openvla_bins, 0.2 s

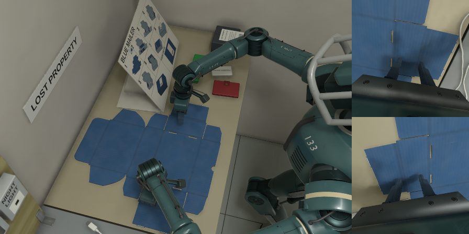R 24 -4 1392, -1 65 76, -19 74 -64, 44. L -64 261 1195, 3 52 85, -33 81 -48, 44. Base. Camera 1150, 0 -60 -80

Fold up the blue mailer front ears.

163 138 124 127 129 129 103 161 138 124 128 128 128 101 128 128 128
